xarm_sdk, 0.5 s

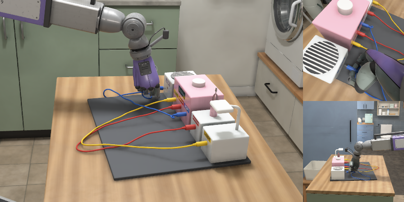R 706 -90 41, 24 55 -80, 11 -84 -54, 0, tips 19 36 105, 19 56 103, 7 32 69, -8 29 64, -17 31 56. Base. Camera 541 -1441 675, 10 89 -44, 99 -9 4
arm.set_servo_cartesian([706.2, -89.6, 40.7, -146.3, -15.0, -2.1])
arm.set_gripper_position(0)
arm.move_thumb(19.2, 35.9, 105.0)
arm.move_index(19.3, 55.6, 103.4)
arm.move_middle(7.2, 32.4, 69.5)
arm.move_ring(-7.9, 29.0, 64.2)
arm.move_little(-16.9, 31.0, 56.3)
base.move(0.0, 0.0, 0.0)

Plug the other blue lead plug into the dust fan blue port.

arm.set_servo_cartesian([685.5, -95.2, 40.3, -163.6, -16.0, 4.5])
arm.move_thumb(21.4, 54.3, 91.8)
arm.move_index(24.0, 36.2, 86.5)
arm.move_middle(7.2, 32.5, 69.3)
arm.move_ring(-8.2, 29.3, 63.1)
arm.move_little(-16.5, 31.2, 56.8)
base.move(0.1, -0.1, 0.0)
